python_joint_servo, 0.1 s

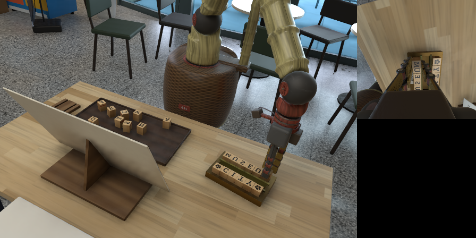R joints -38 34 26 66 0 54 -41, 586 437 67, 0 0 -100, 98 -19 0, 25. Torso joints 177. Base. Camera 1265 405 668, -75 -30 -59, -42 90 7
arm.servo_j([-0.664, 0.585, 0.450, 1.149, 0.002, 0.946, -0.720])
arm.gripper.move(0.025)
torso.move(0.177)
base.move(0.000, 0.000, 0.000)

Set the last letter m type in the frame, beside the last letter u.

arm.servo_j([-0.665, 0.592, 0.455, 1.148, 0.002, 0.935, -0.720])
arm.gripper.move(0.000)
